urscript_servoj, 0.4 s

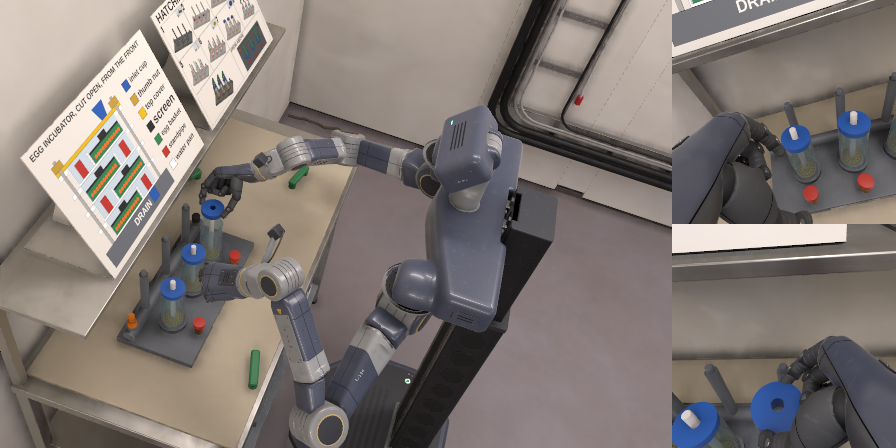R joints 18 70 -61 94 37 -76 90, 582 39 1071, 18 62 -76, 96 -26 2, 32, tips 15 13 124, 15 76 125, 6 44 67, -10 40 60, -20 38 54. L joints 68 74 -46 112 74 -94 47, 464 273 1114, 10 -35 -93, -98 -17 -5, 41, tips 16 -8 125, 15 -85 126, 7 -43 74, -10 -40 66, -22 -39 60. Torso joints 556. Base. Camera 185 1097 2344, 6 -66 -75, -94 -28 17
servoj([0.3212, 1.2281, -1.0570, 1.6484, 0.6531, -1.3276, 1.5656]) # right
rq_move(171) # right
set_thumb([0.015, 0.013, 0.124]) # right
set_index([0.015, 0.076, 0.125]) # right
set_middle([0.006, 0.044, 0.067]) # right
set_ring([-0.010, 0.040, 0.060]) # right
set_little([-0.020, 0.038, 0.054]) # right
servoj([1.1902, 1.2940, -0.8029, 1.9555, 1.2924, -1.6417, 0.8119]) # left
rq_move(147) # left
set_thumb([0.016, -0.008, 0.125]) # left
set_index([0.015, -0.085, 0.126]) # left
set_middle([0.007, -0.043, 0.074]) # left
set_ring([-0.010, -0.040, 0.066]) # left
set_little([-0.022, -0.039, 0.060]) # left
set_torso([0.556])
set_base([0.000, 0.000, 0.0000])

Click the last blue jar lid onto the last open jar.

servoj([0.3268, 1.2052, -1.0680, 1.6528, 0.6356, -1.3139, 1.5655]) # right
rq_move(210) # right
set_thumb([0.017, 0.038, 0.120]) # right
set_index([0.018, 0.053, 0.120]) # right
set_ring([-0.010, 0.040, 0.059]) # right
set_little([-0.020, 0.039, 0.054]) # right
set_thumb([0.016, -0.009, 0.125]) # left
set_middle([0.007, -0.044, 0.074]) # left
set_little([-0.022, -0.040, 0.059]) # left
set_base([0.000, 0.000, -0.0002])
